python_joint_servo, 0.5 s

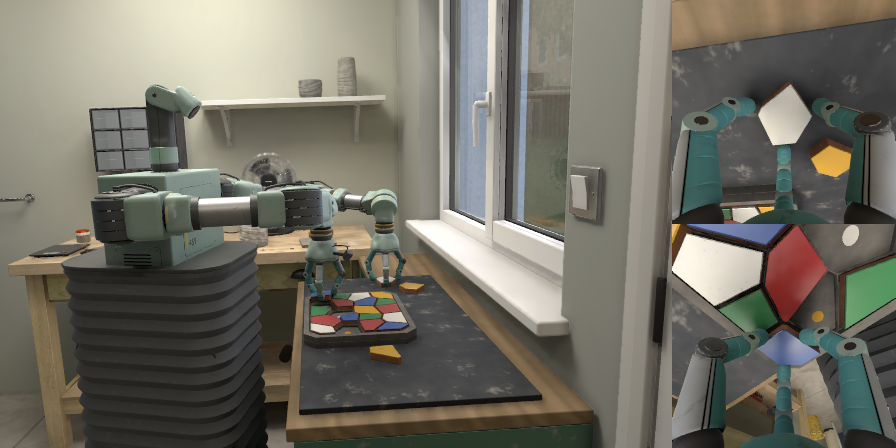R joints 91 -13 -97 88 -119 100 38, 370 173 58, 0 -1 -100, -84 -54 1, 43, tips 0 -29 146, 25 14 146, -27 15 146. L joints 78 59 -82 87 -130 106 32, 516 414 33, 0 0 -100, 79 61 0, 73, tips 0 45 146, 39 -22 146, -39 -22 147. Torso joints 333. Base. Camera 677 -1081 456, -20 97 -16, 98 20 -4
right.servo_j([1.591, -0.226, -1.691, 1.541, -2.084, 1.744, 0.655])
right.gripper.move(0.043)
right.move_thumb(0.000, -0.029, 0.146)
right.move_index(0.025, 0.014, 0.146)
right.move_middle(-0.027, 0.015, 0.146)
left.servo_j([1.361, 1.026, -1.423, 1.514, -2.270, 1.851, 0.553])
left.gripper.move(0.073)
left.move_thumb(0.000, 0.045, 0.146)
left.move_index(0.039, -0.022, 0.146)
left.move_middle(-0.039, -0.022, 0.147)
torso.move(0.333)
base.move(0.000, 0.000, 0.000)

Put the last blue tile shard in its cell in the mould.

right.servo_j([1.592, -0.227, -1.690, 1.541, -2.083, 1.745, 0.654])
right.gripper.move(0.047)
right.move_thumb(0.000, -0.031, 0.146)
right.move_index(0.027, 0.015, 0.146)
right.move_middle(-0.029, 0.017, 0.146)
left.servo_j([1.359, 1.025, -1.423, 1.513, -2.270, 1.849, 0.553])
left.gripper.move(0.061)
left.move_thumb(0.000, 0.037, 0.146)
left.move_index(0.033, -0.019, 0.146)
left.move_middle(-0.032, -0.018, 0.147)
